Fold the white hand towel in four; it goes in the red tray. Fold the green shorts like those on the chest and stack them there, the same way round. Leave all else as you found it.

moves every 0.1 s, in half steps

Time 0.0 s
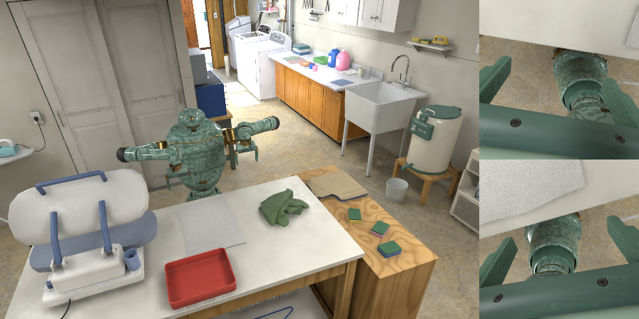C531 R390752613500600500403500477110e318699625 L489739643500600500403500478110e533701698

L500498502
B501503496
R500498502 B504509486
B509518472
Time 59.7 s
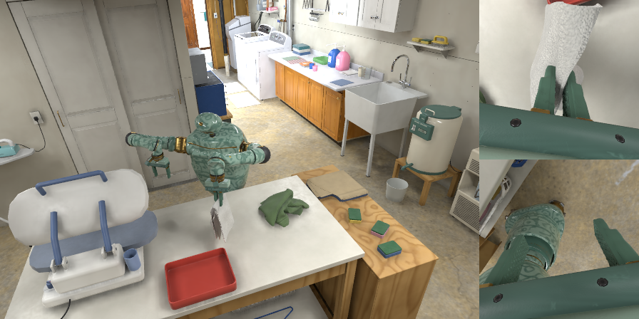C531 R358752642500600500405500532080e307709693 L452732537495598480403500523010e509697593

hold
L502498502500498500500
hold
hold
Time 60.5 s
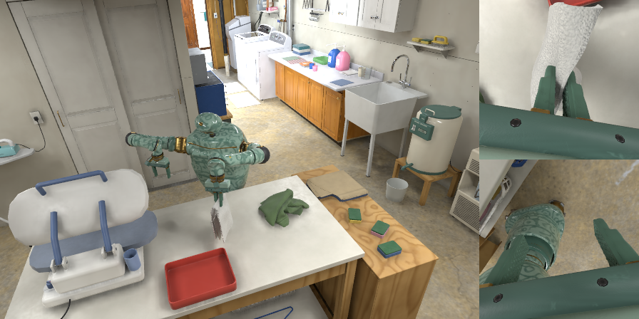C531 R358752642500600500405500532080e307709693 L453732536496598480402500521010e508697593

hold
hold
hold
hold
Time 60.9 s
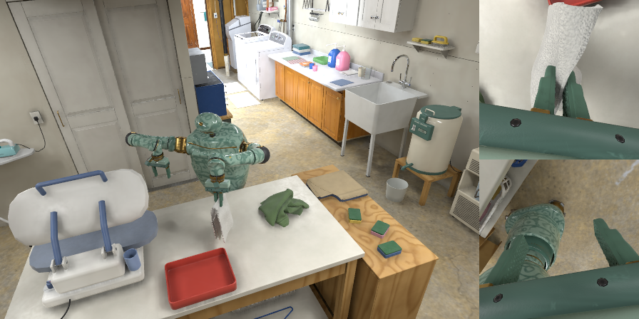C531 R358752642500600500405500532080e307709693 L453732536496598480402500521010e508697593

hold
hold
hold
hold
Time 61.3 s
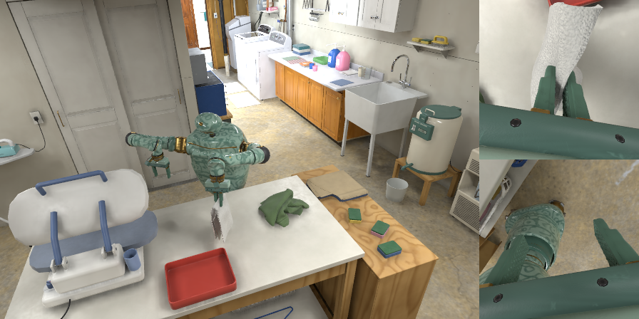C531 R358752642500600500405500532080e307709693 L453732536496598480402500521010e508697593

hold
hold
R500498502 L500500502
R500494502
R500486502e498500498 Le500498500
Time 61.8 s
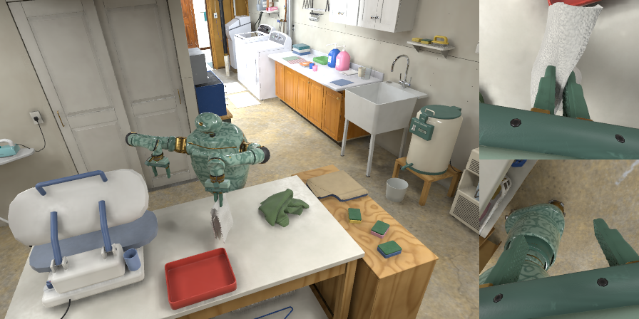C531 R358751643500600500405500532080e307709693 L452733536496598480402500521010e508697593

R502478502e498496498 L502500500e502492502
R502474502e500486500 Le501486504
R502468502e502480500 Le503484505
R500464502e504472503 Le501482504
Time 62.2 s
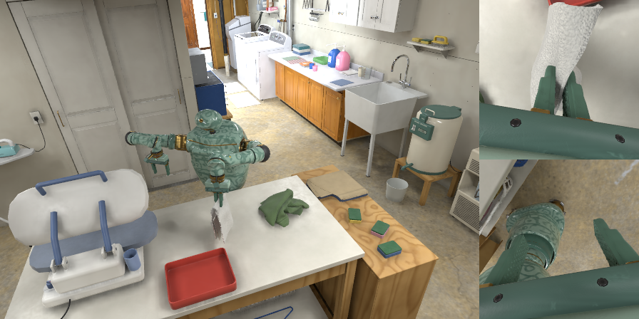C531 R358745643500600500405500532080e307706692 L453733536496598480402500521010e509695594

R500462502e503470505 Le501482504
R500460500498500500500e504468503 Le499482504
R500458500e505464505 Le499480506
R502460502e506466503 L500498500e499480506
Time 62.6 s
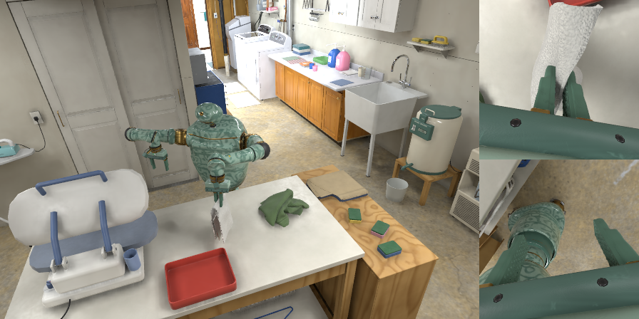C531 R358738643500600499405500532080e308699693 L453733536496598480402500521010e509691595

R502464502e504468501 L500498502e499482506
R500470500e504468503 Le501480506
R500476500e503472505
R500482500500500500500 L500496502
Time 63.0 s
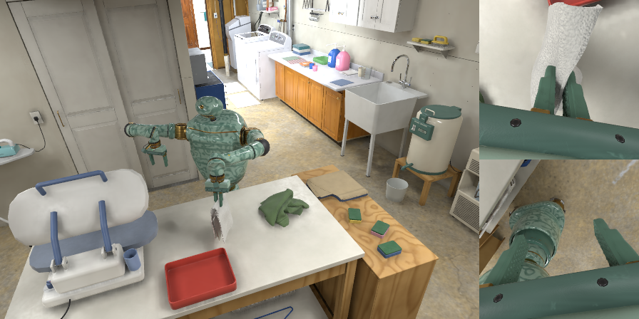C531 R358730643500600499405500532080e309692694 L452733537496598480402500521010e509687596

R498490500e502492498 Le500492502
Re500500500 L500496498
R502496502500500500500
R502498502
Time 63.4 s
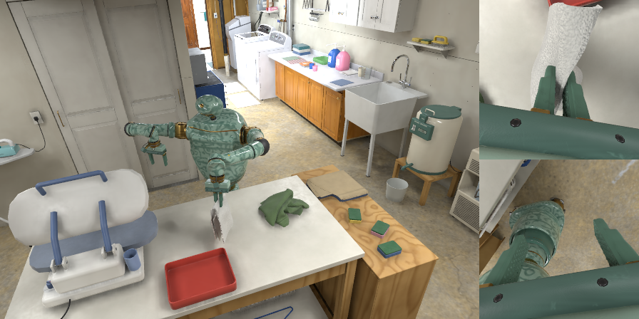C531 R358729643500600500405500532080e309692694 L452733536496598480402500521010e508687596

hold
hold
hold
hold
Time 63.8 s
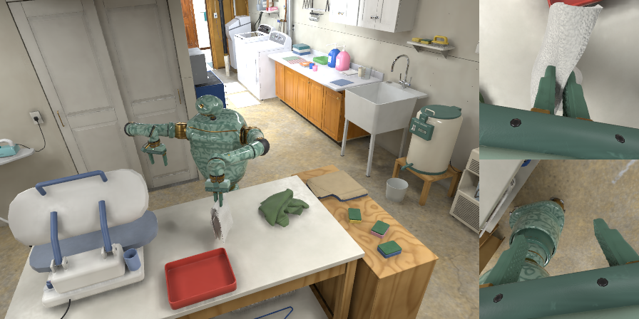C531 R358729642500600500405500532080e309692694 L452732536496598480402500521010e508686596

hold
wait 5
L502498502
L504498503500496500500
L508498503 B501499499
